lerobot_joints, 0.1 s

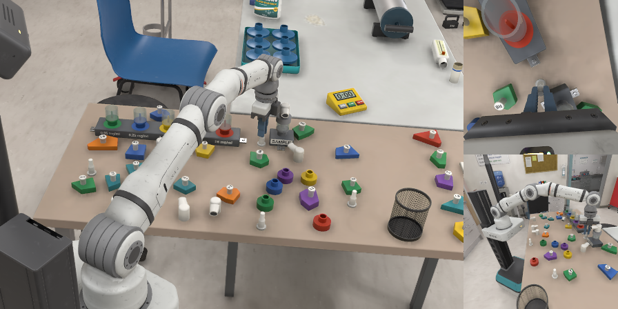R joints -3 62 41 0 77 -96, 802 44 51, 1 0 -100, 99 15 1, 11. Torso joints 555. Base. Camera -646 -695 1109, 70 41 -58, 54 -84 5
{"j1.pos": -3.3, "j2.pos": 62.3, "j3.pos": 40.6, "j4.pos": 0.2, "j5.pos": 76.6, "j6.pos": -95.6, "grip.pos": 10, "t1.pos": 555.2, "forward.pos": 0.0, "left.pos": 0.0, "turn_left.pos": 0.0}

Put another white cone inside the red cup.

{"j1.pos": -3.3, "j2.pos": 61.5, "j3.pos": 38.7, "j4.pos": 0.2, "j5.pos": 79.2, "j6.pos": -95.6, "grip.pos": 0, "t1.pos": 555.2, "forward.pos": -0.2, "left.pos": 0.0, "turn_left.pos": 0.0}
